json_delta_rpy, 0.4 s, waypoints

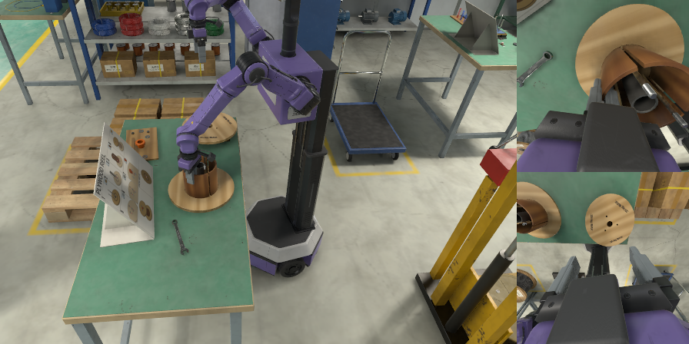R 402 -135 1297, 0 0 -100, 0 -100 0, 94. L 540 286 972, 1 -1 -100, -63 -77 0, 9. Base. Camera 656 1408 1981, -25 -71 -66, -95 30 3

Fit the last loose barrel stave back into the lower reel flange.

{"right": {"position": {"x": 12.4, "y": -3.4, "z": -0.1}, "rotation": {"roll": 0.5, "pitch": -3.3, "yaw": 0.0}}, "left": {"position": {"x": 0.2, "y": 0.0, "z": -1.2}, "grip": 0.30}}
